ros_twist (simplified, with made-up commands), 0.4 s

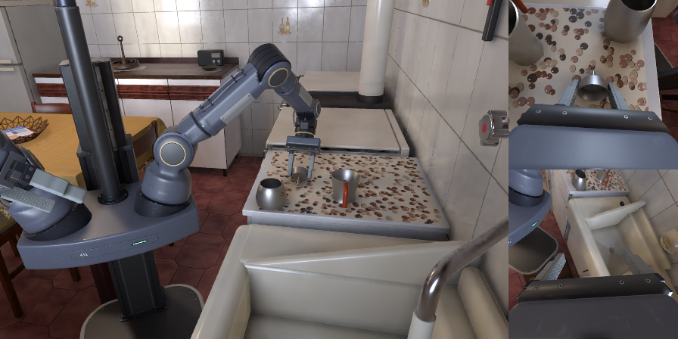R 461 -19 290, -15 71 -68, 71 56 42, 110. L 65 588 27, 46 -34 -82, -59 -81 0, 54. Camera 999 117 560, -85 28 -44, 33 94 -3

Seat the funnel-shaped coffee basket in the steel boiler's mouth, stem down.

right_twist: {linear: {x: 0.000, y: 0.000, z: 0.000}, angular: {x: 0.00, y: 0.00, z: 0.00}}
right_gripper: {position: 0.110}
left_twist: {linear: {x: -0.002, y: 0.003, z: 0.044}, angular: {x: 0.07, y: 0.23, z: 0.12}}
left_gripper: {position: 0.049}
